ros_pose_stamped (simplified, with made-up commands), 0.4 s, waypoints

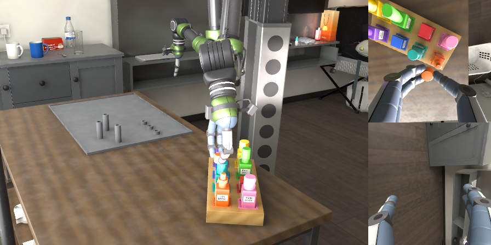R 225 -539 79, 26 -58 -77, 31 -71 63, 126, tips 0 -75 146, 12 74 147, -12 74 147. L 229 775 154, 1 -6 -100, -12 99 -6, 12, tips 0 13 144, 12 -16 146, -12 -16 146. Base. Camera 430 1627 574, -12 -92 -36, -99 12 2
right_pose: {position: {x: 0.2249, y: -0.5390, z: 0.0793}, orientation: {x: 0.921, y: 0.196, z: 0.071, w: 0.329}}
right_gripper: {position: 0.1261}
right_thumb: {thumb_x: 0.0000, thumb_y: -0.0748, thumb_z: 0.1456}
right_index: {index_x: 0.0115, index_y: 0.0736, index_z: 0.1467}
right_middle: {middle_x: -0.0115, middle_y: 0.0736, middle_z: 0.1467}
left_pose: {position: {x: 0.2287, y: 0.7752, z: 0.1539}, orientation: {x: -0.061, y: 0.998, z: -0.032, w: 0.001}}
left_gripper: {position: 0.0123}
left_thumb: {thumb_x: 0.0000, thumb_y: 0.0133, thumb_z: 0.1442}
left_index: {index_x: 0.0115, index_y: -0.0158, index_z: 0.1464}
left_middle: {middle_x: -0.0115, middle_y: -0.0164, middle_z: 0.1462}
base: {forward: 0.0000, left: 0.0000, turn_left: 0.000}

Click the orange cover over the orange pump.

right_pose: {position: {x: 0.2249, y: -0.5393, z: 0.0791}, orientation: {x: 0.921, y: 0.196, z: 0.071, w: 0.329}}
left_pose: {position: {x: 0.2215, y: 0.7967, z: 0.1454}, orientation: {x: -0.073, y: 0.997, z: -0.028, w: 0.002}}
left_gripper: {position: 0.0000}
left_thumb: {thumb_x: 0.0000, thumb_y: -0.0097, thumb_z: 0.1322}
left_index: {index_x: 0.0115, index_y: 0.0052, index_z: 0.1364}
left_middle: {middle_x: -0.0115, middle_y: 0.0056, middle_z: 0.1362}
base: {forward: -0.0001, left: 0.0000, turn_left: 0.000}
